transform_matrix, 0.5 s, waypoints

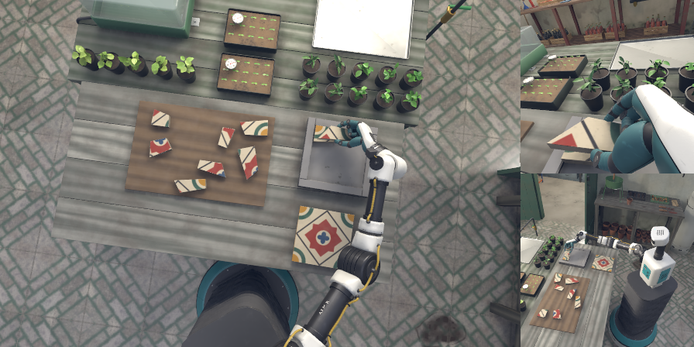R 515 -682 912, 48 56 -68, 76 -65 1, 25, tips 15 19 124, 15 72 125, 6 46 62, -10 42 56, -22 42 51. Base. Camera 422 -312 2042, 9 -5 -99, -48 -88 0
matrix: 0.434 0.761 0.483 0.515 0.518 -0.649 0.558 -0.682 0.738 0.008 -0.675 0.912; gripper: 0.025; thumb: 0.015 0.019 0.124; index: 0.015 0.072 0.125; middle: 0.006 0.046 0.062; ring: -0.010 0.042 0.056; little: -0.022 0.042 0.051
base: 0.000 0.000 0.000

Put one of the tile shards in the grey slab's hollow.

matrix: 0.433 0.761 0.483 0.514 0.518 -0.649 0.557 -0.682 0.737 0.009 -0.675 0.913; gripper: 0.010; thumb: 0.016 0.037 0.120; index: 0.017 0.055 0.121; ring: -0.010 0.043 0.055
base: -0.036 -0.051 0.000
